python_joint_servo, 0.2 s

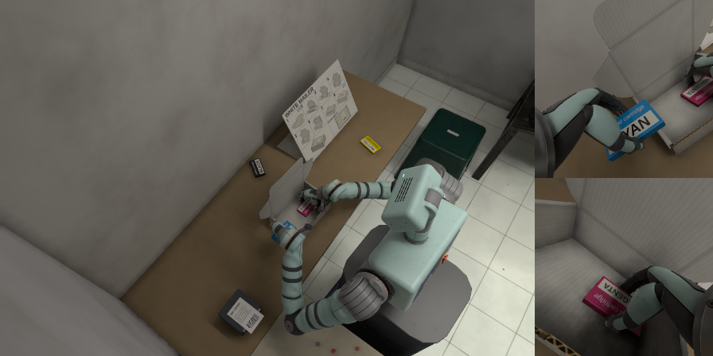R joints 29 19 -37 108 37 -95 83, 469 -47 20, 0 21 -98, 100 0 0, 48, tips 12 7 105, 18 66 105, 3 67 105. L joints 25 31 -16 133 69 -119 88, 432 153 139, 0 -26 -97, -100 0 0, 47, tips 12 -6 105, 18 -65 105, 3 -65 105. Torso joints 255. Base. Camera 14 586 1542, 38 -35 -86, -74 -66 -6
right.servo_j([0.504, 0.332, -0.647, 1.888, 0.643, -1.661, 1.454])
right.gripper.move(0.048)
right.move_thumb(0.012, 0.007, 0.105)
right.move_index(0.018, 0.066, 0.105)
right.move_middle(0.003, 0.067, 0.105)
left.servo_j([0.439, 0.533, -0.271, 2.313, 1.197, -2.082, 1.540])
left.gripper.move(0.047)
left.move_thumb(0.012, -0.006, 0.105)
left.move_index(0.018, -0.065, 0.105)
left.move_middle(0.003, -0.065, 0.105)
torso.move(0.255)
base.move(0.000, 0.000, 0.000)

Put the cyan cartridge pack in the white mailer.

right.servo_j([0.503, 0.332, -0.645, 1.893, 0.646, -1.667, 1.456])
right.gripper.move(0.050)
right.move_thumb(0.012, 0.006, 0.105)
right.move_index(0.018, 0.068, 0.105)
right.move_middle(0.003, 0.069, 0.105)
left.gripper.move(0.032)
left.move_thumb(0.012, -0.020, 0.104)
left.move_index(0.018, -0.056, 0.104)
left.move_middle(0.003, -0.059, 0.104)
